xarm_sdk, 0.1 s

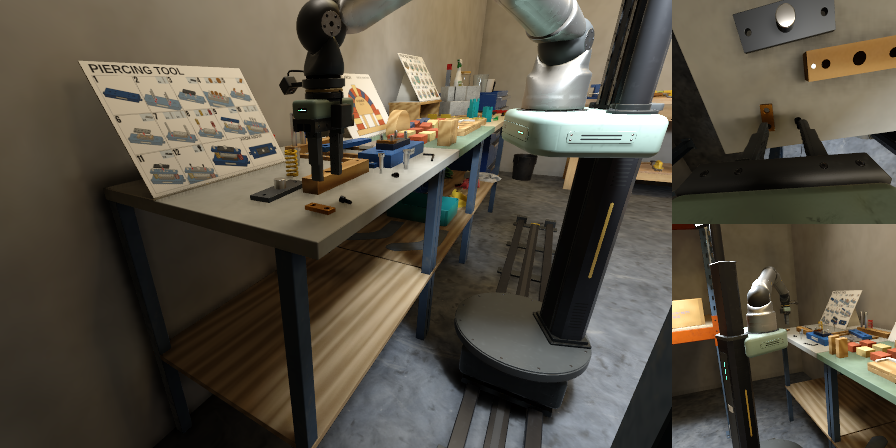R 559 464 886, 0 -1 -100, -43 -90 1, 44. Base. Camera 429 1035 1020, 18 -91 -38, -98 -19 -3
arm.set_servo_cartesian([559.1, 463.6, 885.6, 179.7, 0.0, -25.2])
arm.set_gripper_position(341)
base.move(0.0, 0.0, 0.0)

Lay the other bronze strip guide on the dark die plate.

arm.set_servo_cartesian([565.8, 491.6, 878.6, 180.0, -0.2, -25.7])
